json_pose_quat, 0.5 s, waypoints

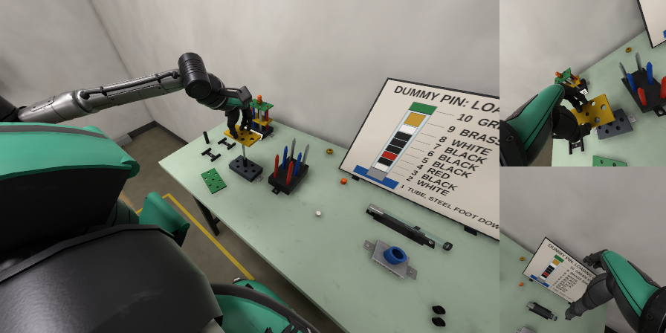R 564 -88 1314, 0 0 -100, 100 0 0, 96, tips 15 -12 123, 21 106 124, 4 106 125, -13 107 122, -28 104 102. L 413 357 1037, 3 2 -100, -99 -12 -3, 32, tips 12 -24 123, 25 -77 126, 6 -65 122, -11 -42 56, -22 -41 51. Base. Head 39 43. Camera 100 52 1340, 51 45 -73, 62 -78 -5
{"right": {"position": [0.564, -0.088, 1.314], "rotation": [0.001, -0.707, -0.707, 0.001], "gripper": 0.096, "thumb": [0.015, -0.012, 0.123], "index": [0.021, 0.106, 0.124], "middle": [0.004, 0.106, 0.125], "ring": [-0.013, 0.107, 0.122], "little": [-0.028, 0.104, 0.102]}, "left": {"position": [0.413, 0.357, 1.037], "rotation": [0.018, -0.747, 0.665, -0.003], "gripper": 0.032, "thumb": [0.012, -0.024, 0.123], "index": [0.025, -0.077, 0.126], "middle": [0.006, -0.065, 0.122], "ring": [-0.011, -0.042, 0.056], "little": [-0.022, -0.041, 0.051]}, "base": [0.000, 0.000, 0.000], "head": [0.675, 0.755]}

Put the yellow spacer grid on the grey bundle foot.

{"left": {"position": [0.413, 0.357, 0.995], "gripper": 0.017, "thumb": [0.017, -0.042, 0.119], "index": [0.023, -0.060, 0.123], "middle": [0.006, -0.064, 0.122], "ring": [-0.011, -0.043, 0.056], "little": [-0.021, -0.041, 0.051]}}
